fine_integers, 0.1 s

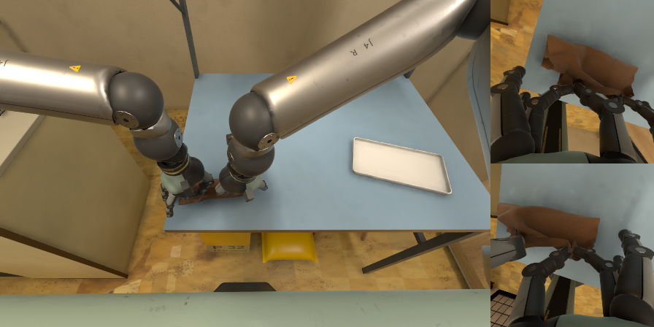R 405 24 64, 24 15 -96, 36 -93 -5, 1, tips 0 -11 144, 23 77 145, 0 8 145, -23 77 146. L 392 123 64, 7 -8 -99, 38 -92 10, 0, tips 0 10 143, 23 -78 145, 0 -5 142, -23 -78 145. Base. Camera 127 0 575, 57 -1 -82, -1 -100 0
40472,2410,6436,-29571,-5457,-4115,75,0,-1056,14366,2303,7705,14538,0,788,14471,-2303,7704,14566,39212,12264,6386,29835,6036,812,0,0,1038,14307,2303,-7769,14491,0,-526,14187,-2303,-7816,14508,0,0,0

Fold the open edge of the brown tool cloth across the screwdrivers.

40073,2367,5966,-29597,-5544,-4163,0,0,-59,13941,2303,7702,14597,0,-568,13811,-2303,7765,14515,38763,12282,5960,29879,5972,880,0,0,-1126,13087,2303,-7866,14482,0,2161,12485,-2303,-7781,14524,6,-7,-5
